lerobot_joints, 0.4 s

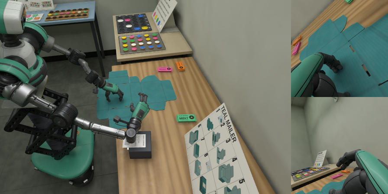R joints 58 21 8 30 104 -90 -49, 625 -242 965, -8 95 -31, 75 26 61, 55, tips 15 12 124, 24 82 125, 6 82 126, -10 41 66, -22 39 59. L joints 54 11 -70 95 13 -88 68, 494 -66 817, 0 0 -100, -100 1 0, 55, tips 15 -12 124, 24 -82 125, 6 -82 125, -10 -40 66, -22 -39 60. Torso joints 245. Base. Camera 576 -974 1706, 10 71 -70, 99 -16 -3
{"right_j1.pos": 58.0, "right_j2.pos": 21.2, "right_j3.pos": 8.0, "right_j4.pos": 29.9, "right_j5.pos": 104.0, "right_j6.pos": -90.1, "right_j7.pos": -49.3, "right_grip.pos": 57, "right_thumb_x.pos": 14.8, "right_thumb_y.pos": 12.0, "right_thumb_z.pos": 124.3, "right_index_x.pos": 23.7, "right_index_y.pos": 81.7, "right_index_z.pos": 125.5, "right_middle_x.pos": 6.4, "right_middle_y.pos": 81.7, "right_middle_z.pos": 125.7, "right_ring_x.pos": -9.7, "right_ring_y.pos": 40.6, "right_ring_z.pos": 65.8, "right_little_x.pos": -21.5, "right_little_y.pos": 38.7, "right_little_z.pos": 59.3, "left_j1.pos": 53.8, "left_j2.pos": 11.4, "left_j3.pos": -69.5, "left_j4.pos": 94.9, "left_j5.pos": 12.8, "left_j6.pos": -87.6, "left_j7.pos": 68.3, "left_grip.pos": 57, "left_thumb_x.pos": 14.7, "left_thumb_y.pos": -11.9, "left_thumb_z.pos": 124.3, "left_index_x.pos": 24.0, "left_index_y.pos": -82.2, "left_index_z.pos": 125.4, "left_middle_x.pos": 5.9, "left_middle_y.pos": -81.5, "left_middle_z.pos": 125.1, "left_ring_x.pos": -9.8, "left_ring_y.pos": -40.2, "left_ring_z.pos": 65.8, "left_little_x.pos": -21.5, "left_little_y.pos": -39.0, "left_little_z.pos": 59.6, "t1.pos": 245.1, "forward.pos": 0.0, "left.pos": 0.0, "turn_left.pos": 0.0}

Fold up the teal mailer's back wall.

{"right_j1.pos": 58.0, "right_j2.pos": 21.2, "right_j3.pos": 7.9, "right_j4.pos": 29.9, "right_j5.pos": 104.0, "right_j6.pos": -90.0, "right_j7.pos": -49.2, "right_grip.pos": 57, "right_thumb_x.pos": 14.9, "right_thumb_y.pos": 11.9, "right_thumb_z.pos": 124.3, "right_index_x.pos": 24.0, "right_index_y.pos": 81.0, "right_index_z.pos": 125.6, "right_middle_x.pos": 6.4, "right_middle_y.pos": 81.6, "right_middle_z.pos": 125.7, "right_ring_x.pos": -9.7, "right_ring_y.pos": 40.7, "right_ring_z.pos": 65.8, "right_little_x.pos": -21.4, "right_little_y.pos": 38.7, "right_little_z.pos": 59.3, "left_j1.pos": 51.3, "left_j2.pos": 14.2, "left_j3.pos": -75.6, "left_j4.pos": 100.4, "left_j5.pos": -2.1, "left_j6.pos": -85.2, "left_j7.pos": 75.6, "left_grip.pos": 58, "left_thumb_x.pos": 15.2, "left_thumb_y.pos": -11.4, "left_thumb_z.pos": 124.4, "left_index_x.pos": 23.5, "left_index_y.pos": -83.0, "left_index_z.pos": 125.5, "left_middle_x.pos": 5.8, "left_middle_y.pos": -81.3, "left_middle_z.pos": 125.1, "left_ring_x.pos": -9.9, "left_ring_y.pos": -40.3, "left_ring_z.pos": 66.4, "left_little_x.pos": -21.3, "left_little_y.pos": -39.0, "left_little_z.pos": 59.5, "t1.pos": 245.0, "forward.pos": 0.0, "left.pos": 0.0, "turn_left.pos": 0.0}
